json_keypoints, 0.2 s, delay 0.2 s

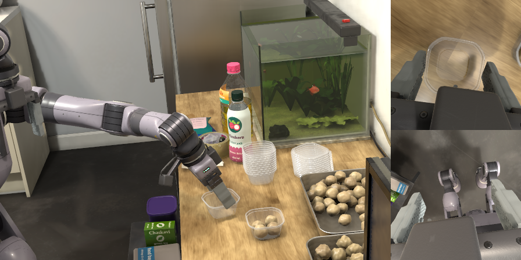R 400 51 285, 0 0 -100, 0 -100 0, 94. L 622 411 51, 19 39 -90, 90 -43 1, 81. Camera 1448 -483 748, -65 65 -40, 73 67 -9
{"right": {"points": [400.1, 51.3, 405.0, 400.0, 108.3, 285.0, 400.1, -5.7, 285.0]}, "left": {"points": [598.4, 364.2, 159.3, 667.1, 389.3, 51.7, 576.4, 432.6, 50.9]}}

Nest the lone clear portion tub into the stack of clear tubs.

{"left": {"points": [598.4, 364.5, 167.4, 666.0, 390.1, 59.7, 577.5, 432.3, 58.9]}}
